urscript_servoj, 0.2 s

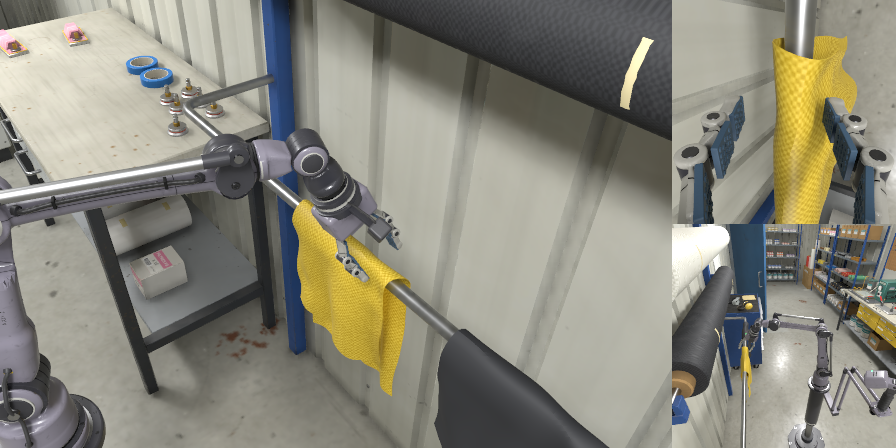R joints 20 10 89 1 63 -109, 519 -183 1138, 43 -13 -89, -90 0 -43, 62. Camera 57 -682 1753, 47 62 -63, 79 -61 0
servoj([0.3472, 0.1794, 1.5601, 0.0217, 1.1054, -1.8946])
rq_move(107)

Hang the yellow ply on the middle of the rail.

servoj([0.3477, 0.1660, 1.5330, 0.0219, 1.1053, -1.8952])
rq_move(99)
